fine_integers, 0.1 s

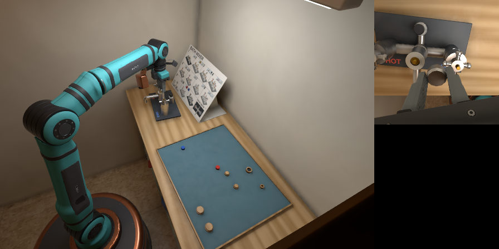R 718 200 167, -1 0 -100, -10 -99 0, 31. Camera 214 -563 825, 46 51 -73, 74 -67 0
71776,19968,16688,-31371,1637,90,3062

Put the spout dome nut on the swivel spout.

73507,23256,17308,-31401,-829,103,1896
